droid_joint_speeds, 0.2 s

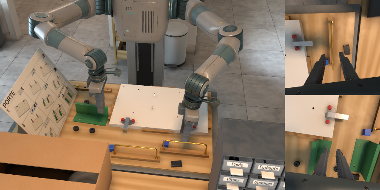R joints 101 24 -101 88 -79 84 -27, 656 -98 926, 0 0 -100, 100 0 0, 21. L joints 99 30 -102 60 -75 84 -55, 769 269 928, 0 -10 -99, 99 12 -1, 40. Torso joints 629. Base. Camera 1726 241 1935, -76 -11 -65, -14 99 -1

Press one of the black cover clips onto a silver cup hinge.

[0.00, 0.00, 0.00, 0.01, 0.00, 0.00, 0.00, 0.84, -0.24, -0.47, 0.09, -1.03, 0.06, -0.01, -0.45, 0.69, 0.000, 0.000, 0.000, 0.00]
